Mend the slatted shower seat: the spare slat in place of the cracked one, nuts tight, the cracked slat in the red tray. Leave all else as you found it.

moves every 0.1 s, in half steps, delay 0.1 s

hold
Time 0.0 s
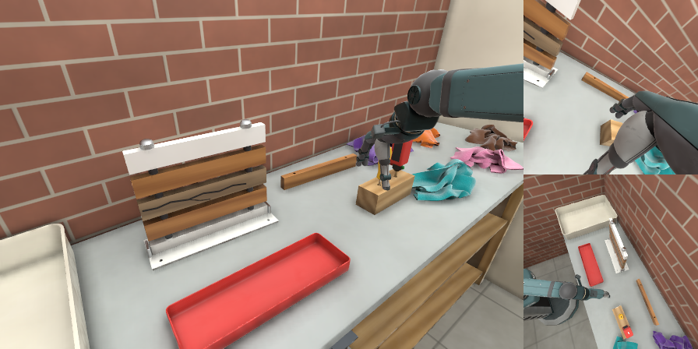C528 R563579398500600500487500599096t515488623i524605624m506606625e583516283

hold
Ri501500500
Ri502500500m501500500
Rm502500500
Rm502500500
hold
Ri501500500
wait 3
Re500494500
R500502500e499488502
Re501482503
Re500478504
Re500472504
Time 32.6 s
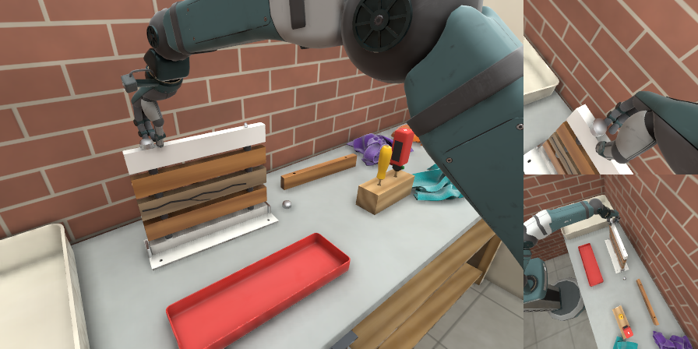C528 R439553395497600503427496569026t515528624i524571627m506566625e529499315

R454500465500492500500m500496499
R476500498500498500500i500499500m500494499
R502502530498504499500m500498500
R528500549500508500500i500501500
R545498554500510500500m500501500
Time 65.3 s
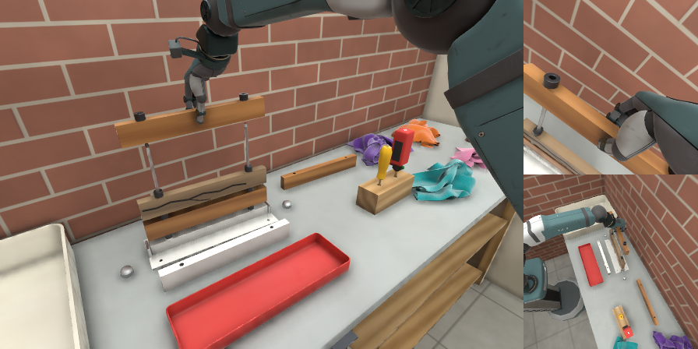C528 R463544408490599495452499588016t515533624i524564625m506564625e539493317

hold
hold
R529490502500504500500
R559482504500508500500
R588480504500512500500
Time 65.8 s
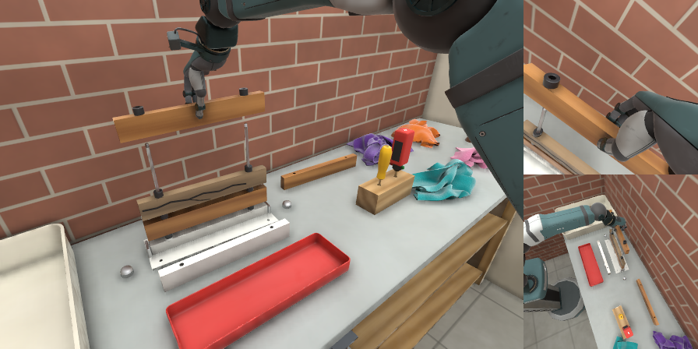C528 R464542408490599495452499588016t515533624i524564625m506565625e540492316

R601490503500514500500
R607504503500516500500
R609516503500516500500
R609530505500516500500
R606542506500516500500
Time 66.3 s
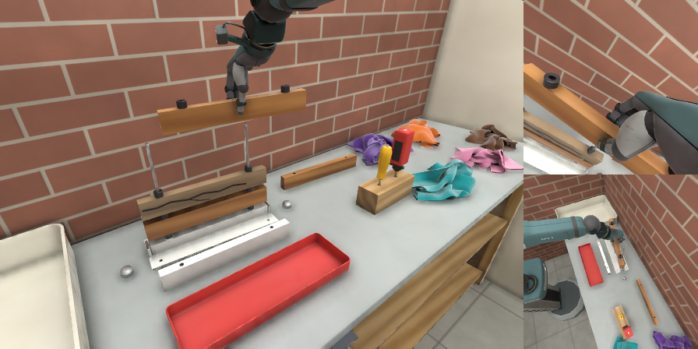C528 R488541409489599497464499593016t515533624i524564625m506565625e552484308

R598554504498516499500
R594560505498516499500
R590568504500516500500
R588570504500514500500
R586574503501514498500
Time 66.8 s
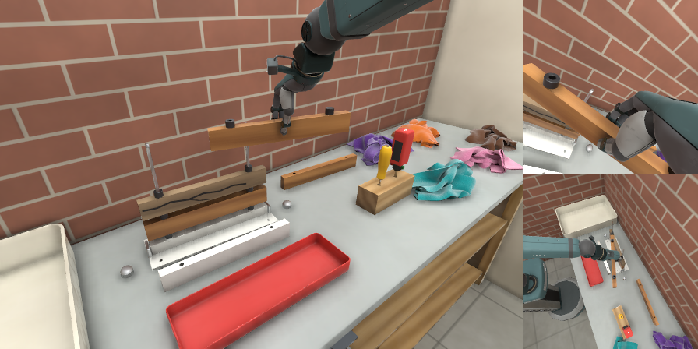C528 R512555410488599498478499598016t515533624i524564625m506565625e560481304

R586574505500516500500
R586574505500516500500
R584572502500516500500
R584572502498516499500
R586574503498516499500
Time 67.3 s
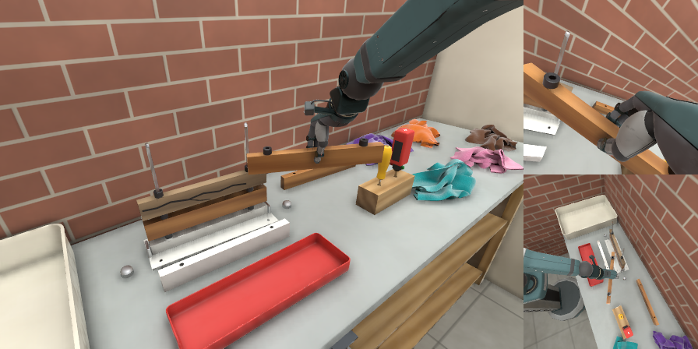C528 R533575411488599500492499600016t515533624i524564625m506565625e564481307

R586576505501516498500
R584574504502516499500
R584574502500516500500
R581576501500516500500i497484494m500486495
R570584503500514500500
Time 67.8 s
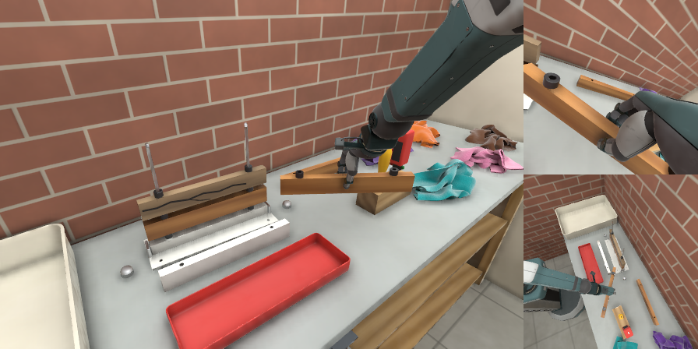C528 R554594412488599502506499600016t515533624i524564625m506565625e568485315

R554590500500510500500
R533586501500506500500
R516578500
R506558500
R502542499
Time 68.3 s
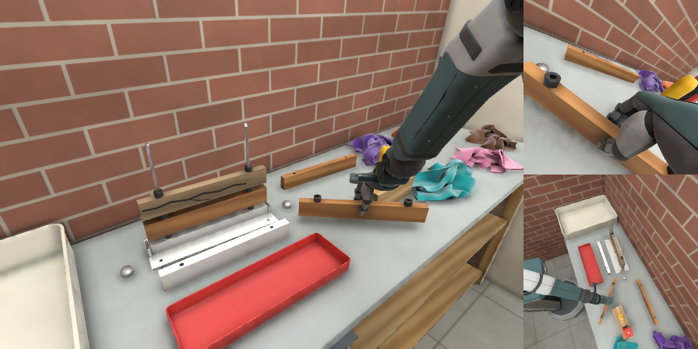C528 R565616412489599502514499599016t515533624i523564625m507565626e571494329

R501520498
hold
R500502500
hold
R500504500t503522492i499488496m499490496
Rt501508498i500496499m500496499
Rt500499500i500501500m500501500
Rt500497500i499503500m500503500
Rt500496500i499505500m500505500
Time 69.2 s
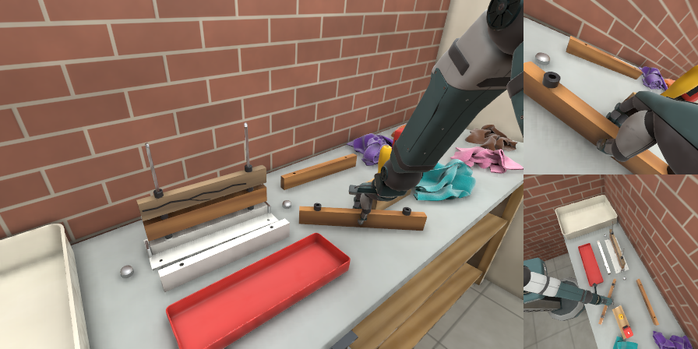C528 R566622412489599503514499599018t515532624i524565625m507565626e571497332

R500500500500500500500t500490500i500509500m500508500
Rt500492500i501505500m500505500
Rt500495500i501501500m500502500
Rm500499500
Ri500499500
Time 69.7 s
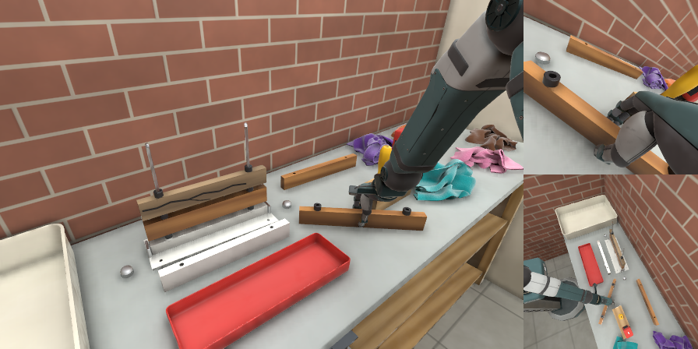C528 R566622412489599503514499599035t515522624i524572625m507572626e571497332

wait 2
R500466500t500494500i500506500m500506499
R496432499
R485404494500496500500m500504500
R472400488500494500500
R451408482498490499500
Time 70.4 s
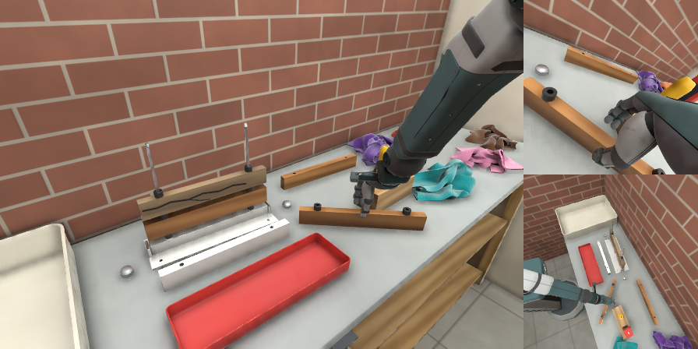C528 R565610412489599503514499599045t515517624i524577625m507577625e571491325

R430422475498484499500
R413442468498480499500
R402458465500478500500
R396468465500478500500
R393472466499476502500
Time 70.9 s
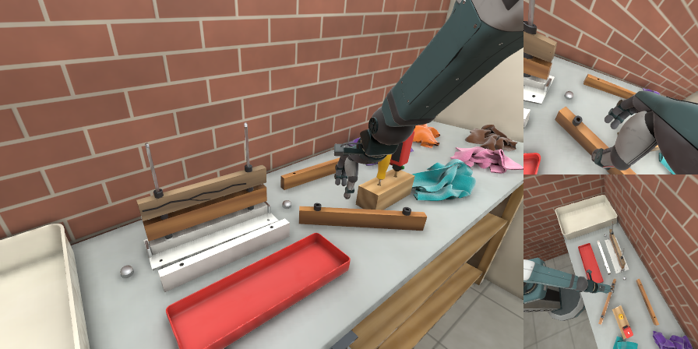C528 R547592405489599501500499600046t515516624i524577625m507577625e566482310

R390474470499476502500
R388474476499476502500
R386472483498476499500
R384472491500478500500
R385474497499480502500
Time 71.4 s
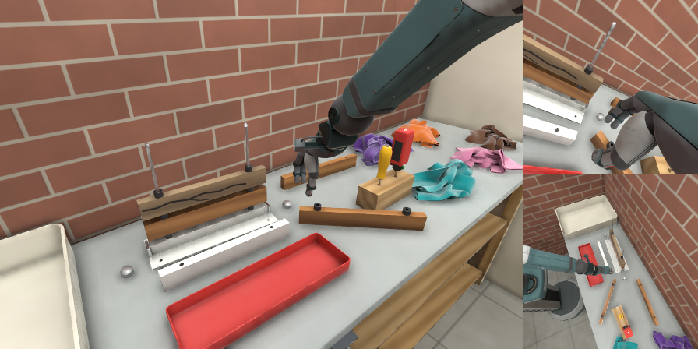C528 R521585398490599498479499598046t515516624i524577625m507577625e560481305

R387474504499480502500
R389472513500482500500
R389472519500484500500
R390474524500486500500
R393474529500486500500
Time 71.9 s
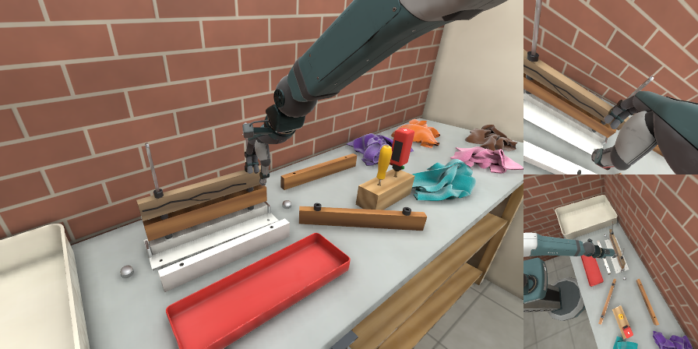C528 R493578400490599496462500593046t515516624i524577625m507577625e551485310

R394474531502488501500
R396476530501488502500
R413488524499492502500
R435504517500494500500
R464528509
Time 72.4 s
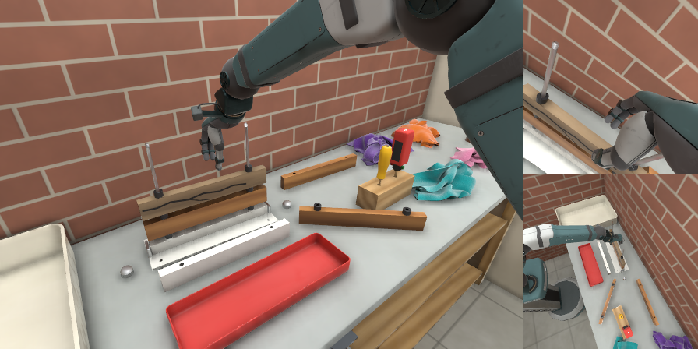C528 R467572408491599495453500588046t515516624i524577625m507577625e539495319

R485546502502498501500
R496536499
R500516500
hold
hold
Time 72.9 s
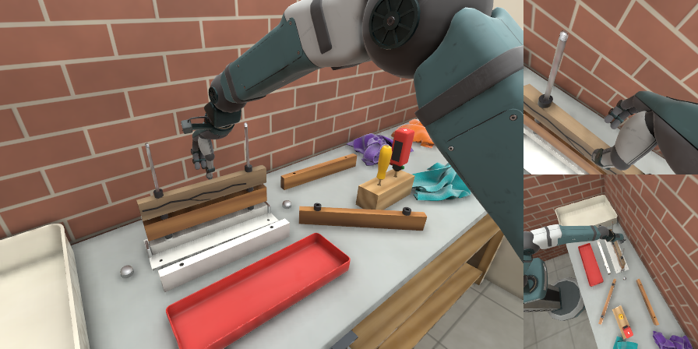C528 R462579409491599495451500587046t515516624i524577625m507577625e535499322

R501530498t500505500i500495500m500496500
R502558494499502502500t501508499i499496500m499496499
R504572495t500504500i500496500m500497500
R502558499t501510499i500495500m500495499
R502534499t500498500i501500500m500500501
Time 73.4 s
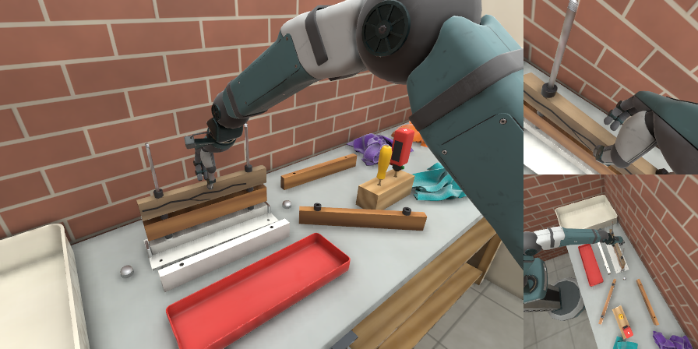C528 R462589408490599495452500588037t515522624i523573625m506573625e534501324

Rt500498500i500501500
R500500500t499496501m500501500
hold
Rt500504501i500495500m500494500
Rt500505500m500495500
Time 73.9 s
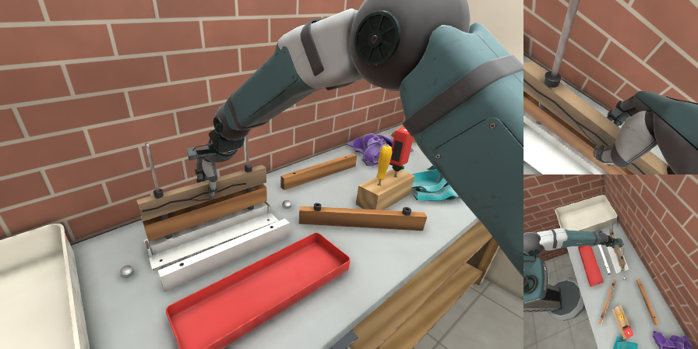C528 R463593408490599495452500588036t515521624i524573625m506572625e533502325

Rt500506500i500495500m500495500
Rt500505500i500495500m500495500
Rt500505500i500495500m500495500
Rt500505500i500495500m500500499
Rt500505500i500500499m500501500
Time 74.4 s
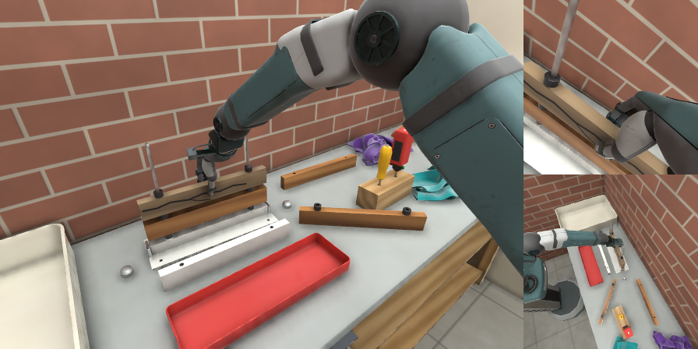C528 R463593408490599495452500588022t515529625i524565626m507565626e533502325

Rt500501499i500498499m500498499
Rt501512496i499492498m500492498
Rt502523491i498486496m499486495
Rt503530487i497482494m499484493
hold
R500498500
R500496500502500501500
R500490500
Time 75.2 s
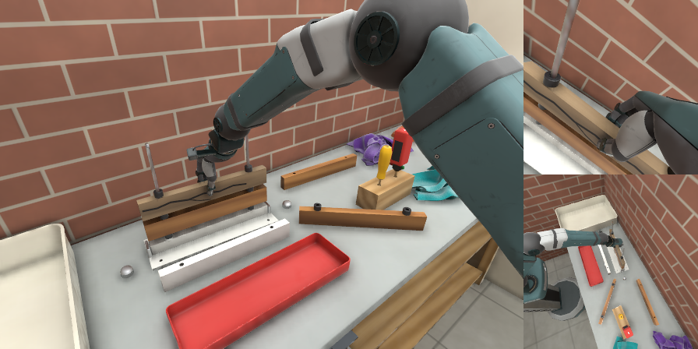C528 R463593408490599495452500588016t515533624i524563625m507564625e533502325

R500468500502500501500
R500444500
R502428501
R500422500
R500422500
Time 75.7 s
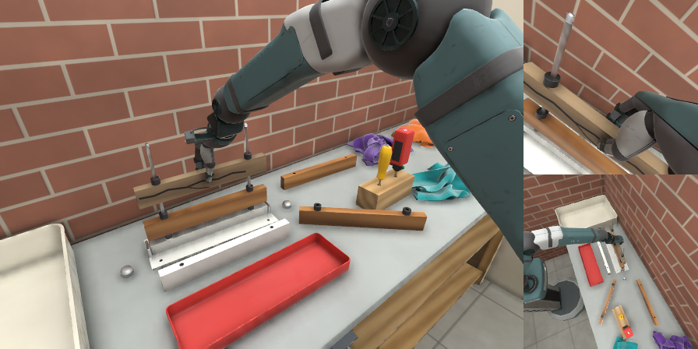C528 R463582408489599496452499588016t515533624i524563625m507564625e535499322

R500422500
R500424500
R500426500
R502428501
R500434500
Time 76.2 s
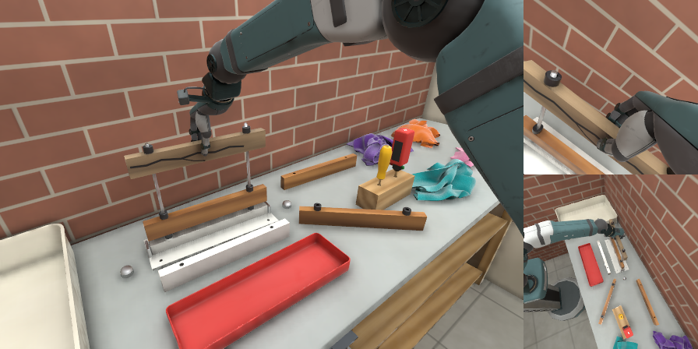C528 R463563409489599496452499588016t515533624i524563625m507564625e538495319

R500458500
hold
hold
hold
R502494499
R502502499
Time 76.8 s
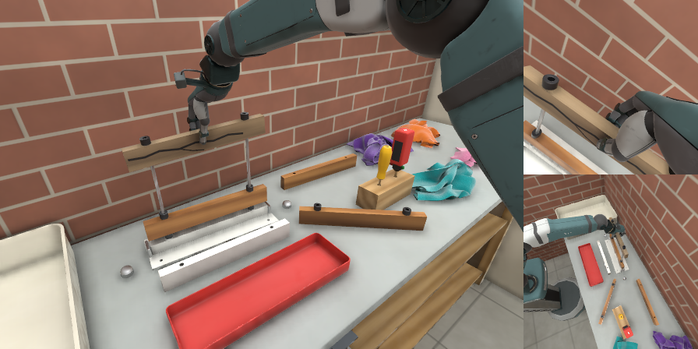C528 R462558409490599495452499587016t515532624i524563625m507563625e539494318

R501504498
R501504498
R501494498
R501482498
R501482498
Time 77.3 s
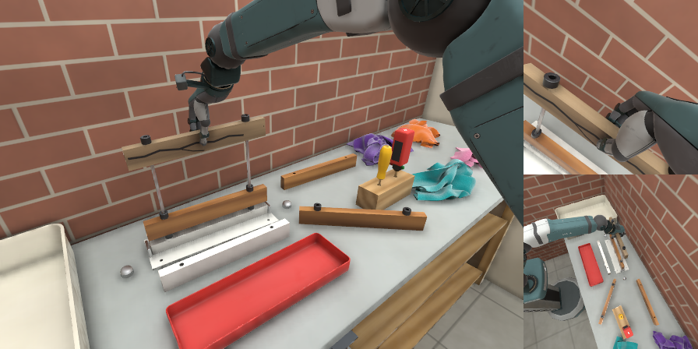C528 R463558409489599496452498588016t515532624i524563625m507563625e539494318

hold
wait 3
R501498498
hold
hold
R499492498
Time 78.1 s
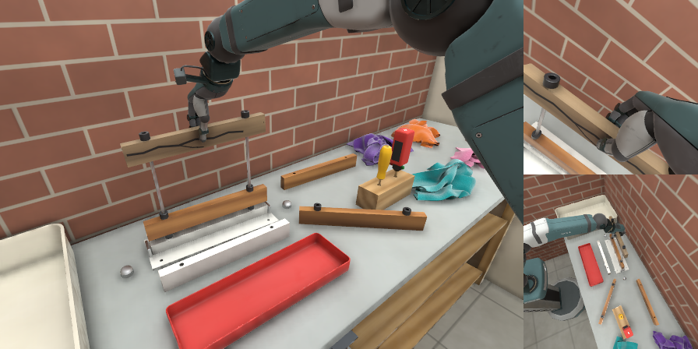C528 R463556408489599496452499588016t515532624i524563625m507563625e539494317

R499484498
R501466498
R500448500
R500428500
R501422496
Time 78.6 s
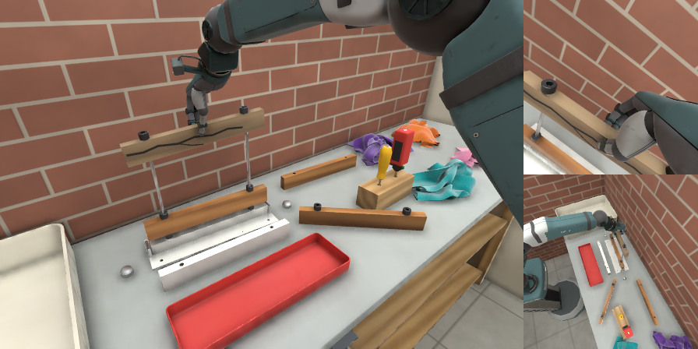C528 R462551409490599495452499587016t515532624i524563625m507563625e539494317

R501446496t504531487i497483494m499483493
R500492500t503514493m499493498
Rt499490506i501503503m500503505
R500504500500500500500i501502502m500502504
R501500498t499494505i501500502m501500503
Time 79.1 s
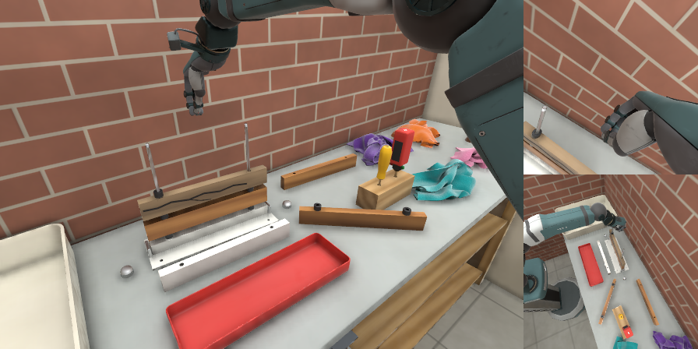C528 R462542408489599496452498587000t516545622i523556625m506554624e539493317

Rt500501501i501496500m501496500
Ri500495500m500496500
Rt501505498i500497499m500498499
Rt502516494i498493497m499493496
R500516500t501512495i499497498m499496497
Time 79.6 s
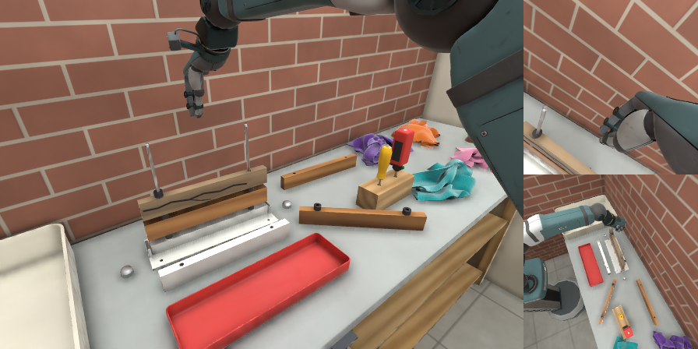C528 R462542408489599496452498587000t515543624i524553625m507552625e539493317

R500542500t500496499i501508500m500508500
R499572502t500478501i501520501m500518501
R501594502t500472502m500522501
R501604502i500517500m500518500
R501608502m500510500
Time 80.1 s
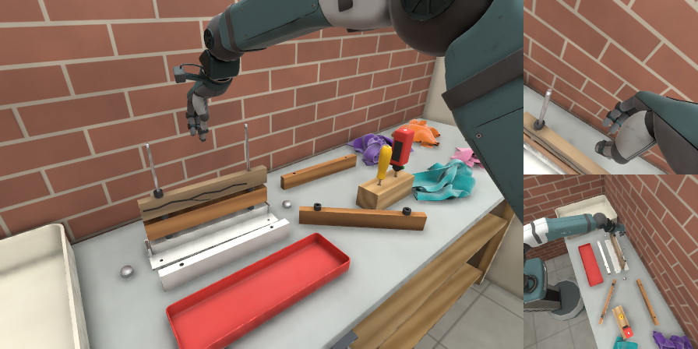C528 R462558409489599496452498587032t515523625i524571626m506571625e539494317

R500600500
R500588500
R502560501
R502528501
hold
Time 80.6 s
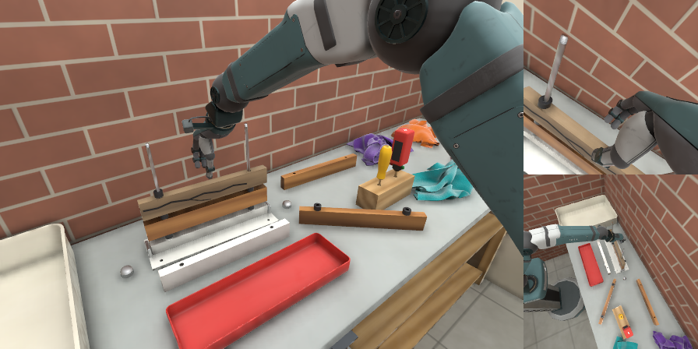C528 R462579409489599496452498587046t515517625i524577625m506577625e536498321

hold
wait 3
R501498502
hold
hold
hold
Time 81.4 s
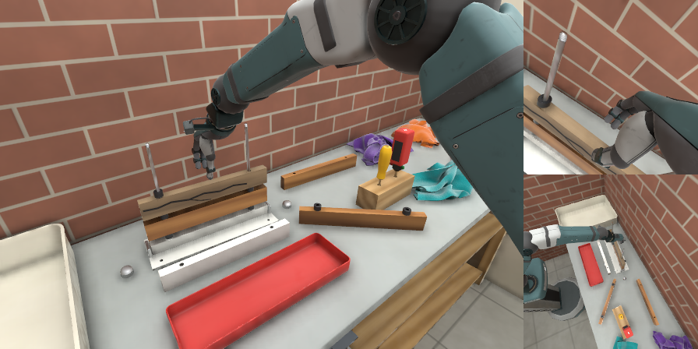C528 R463579409489599496452498588046t515517625i524577625m506577625e536498321

R500530500498500499500t500504499i499495500m500496500
R501560498499500498500
R501574498t500502500i500501500m501500500
R501560498t500509499i500498500m500497499
R502534501500500500500t500501500i500499500m500499500
